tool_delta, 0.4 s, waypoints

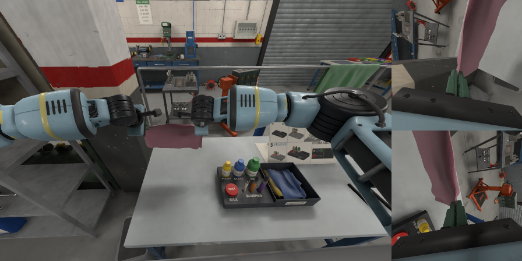R 16 347 472, -3 76 65, -4 -65 76, 3. L -218 341 464, -4 75 66, 4 66 -75, 3. Base. Camera 1454, 0 62 79, 100 0 0

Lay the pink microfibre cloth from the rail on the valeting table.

R519378609501500500501 L478624608499499501501 B500500500
